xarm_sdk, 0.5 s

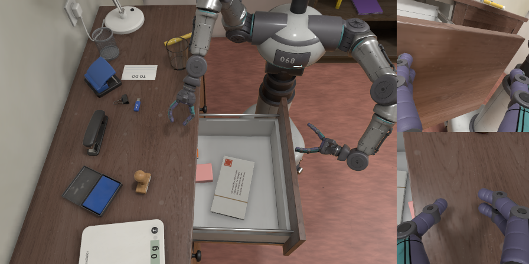R 396 -325 305, 66 -24 -71, -3 -95 30, 28, tips 0 -20 96, 8 19 96, -8 19 96. L 321 75 178, -37 -93 -7, -92 35 20, 83, tips 0 50 96, 8 -49 97, -8 -49 97. Camera 884 -142 1054, -52 -13 -85, -17 98 -5
right.set_servo_cartesian([396.2, -325.2, 304.6, 157.0, -39.8, 13.5])
right.set_gripper_position(283)
right.move_thumb(0.0, -20.0, 96.0)
right.move_index(7.6, 18.8, 96.4)
right.move_middle(-7.6, 19.2, 96.4)
left.set_servo_cartesian([320.7, 75.4, 177.5, 109.3, -77.9, -40.6])
left.set_gripper_position(850)
left.move_thumb(0.0, 50.0, 96.0)
left.move_index(7.6, -49.4, 96.7)
left.move_middle(-7.6, -49.4, 96.7)

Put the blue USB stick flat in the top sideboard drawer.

right.set_servo_cartesian([340.3, -435.4, 298.6, 164.2, -31.1, 21.5])
right.set_gripper_position(307)
right.move_thumb(0.0, -21.1, 96.3)
right.move_index(7.6, 20.1, 96.6)
right.move_middle(-7.6, 20.5, 96.5)
left.set_servo_cartesian([320.8, 75.3, 177.5, 109.4, -77.9, -40.7])
